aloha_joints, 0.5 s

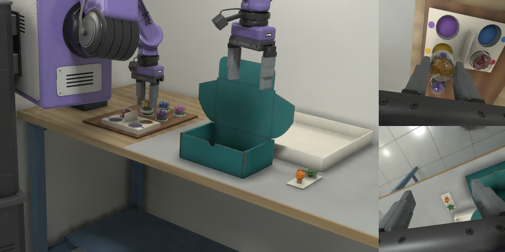R joints 170 -19 -26 126 44 -65 -22, 379 -342 304, 0 0 -100, 0 100 0, 94. L joints 131 2 5 102 -1 -34 33, 494 225 91, 0 0 -100, -26 97 0, 40. Torso joints 793. Base. Camera -554 -1283 614, 60 74 -31, 78 -62 5
[2.288, 0.033, 0.080, 1.785, -0.011, -0.593, 0.581, 0.42, 2.961, -0.329, -0.460, 2.197, 0.768, -1.143, -0.384, 1.00, 0.793, 0.000, 0.000, 0.000]

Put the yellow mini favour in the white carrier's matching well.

[2.170, 0.014, 0.069, 1.738, -0.034, -0.500, 0.561, 0.37, 2.962, -0.330, -0.460, 2.198, 0.768, -1.143, -0.384, 1.00, 0.793, 0.000, 0.000, 0.000]
